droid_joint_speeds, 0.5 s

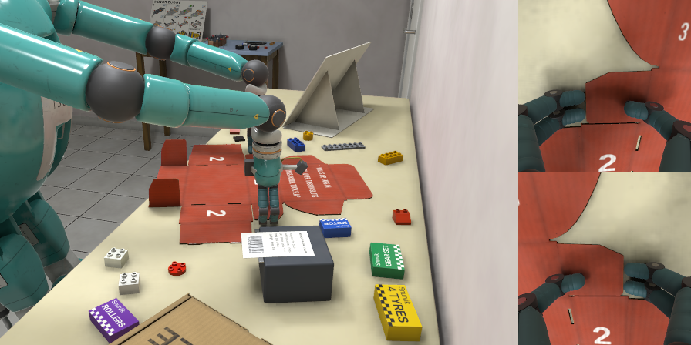R joints 78 36 -73 54 84 -73 124, 591 -172 1, 1 7 -100, 0 -100 -7, 43, tips 0 -31 130, 12 29 130, -12 29 130. L joints 75 34 -63 54 -103 77 -57, 590 164 1, 1 -8 -100, 0 -100 8, 43, tips 0 31 130, 12 -30 130, -12 -29 130. Torso joints 473. Base. Camera 505 -1075 498, 7 91 -40, 100 -7 1

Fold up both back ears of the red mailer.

[0.00, 0.01, 0.05, 0.01, 0.03, 0.00, -0.01, 0.74, 0.000, 0.004, -0.001, 0.000, 0.000, 0.000, 0.000, 0.000, 0.000, 0.00, 0.01, 0.03, 0.03, 0.04, 0.00, 0.01, 0.75, 0.000, 0.000, 0.000, 0.000, 0.000, 0.000, 0.000, 0.003, 0.000, -0.001, 0.000, 0.000, 0.000]
